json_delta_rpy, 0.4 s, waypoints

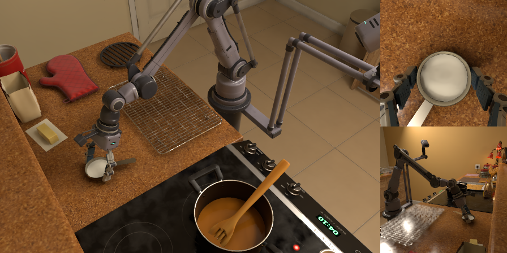R 571 54 18, 43 7 -90, 17 -98 0, 81. Camera 691 725 869, -39 -56 -73, -82 58 -1

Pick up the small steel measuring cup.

{"arm": {"position": {"x": 0.0, "y": 0.0, "z": 0.1}, "grip": 0.62}}
